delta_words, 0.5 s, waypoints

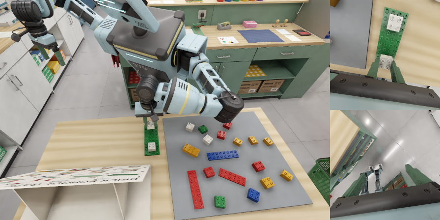R -534 404 703, 0 100 0, -87 0 49, 110. L -63 573 446, -1 100 0, -100 -1 -9, 30. Base. Camera 625, 0 73 68, 100 0 0

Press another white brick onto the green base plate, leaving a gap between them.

R right 0 L left 1 down 25 away 1 close 29 B500500500
